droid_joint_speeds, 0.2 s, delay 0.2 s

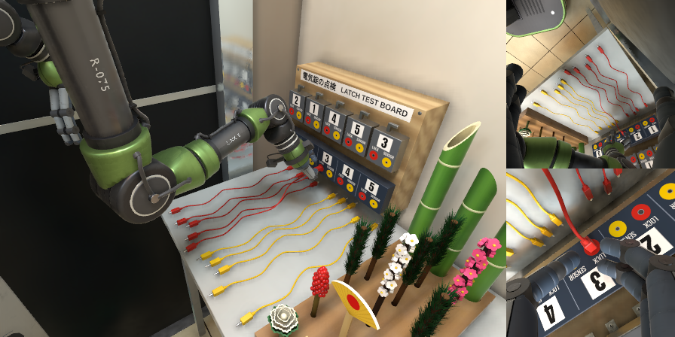R joints 44 -3 101 -32 -82 -34, 392 -609 918, 49 -55 -67, 86 21 46, 18, tips 0 -19 145, 12 18 146, -12 14 145. L joints -60 -2 140 -25 -94 -144, 310 -92 1113, 8 -21 -97, 96 -26 13, 126, tips 0 75 145, 12 -74 147, -12 -74 147. Torso joints 727. Base. Camera -282 -404 1370, 83 -4 -56, -5 -100 0

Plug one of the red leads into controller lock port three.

[-0.11, -0.52, 0.20, -0.58, 0.35, -0.07, 0.83, 0.000, 0.000, 0.000, 0.000, 0.000, 0.000, 0.000, 0.000, 0.000, 0.01, 0.00, 0.00, 0.00, 0.00, 0.00, 0.00, 0.000, 0.000, 0.000, 0.000, 0.000, 0.000, 0.000, 0.000, 0.000, 0.000, 0.000, 0.000, 0.00]
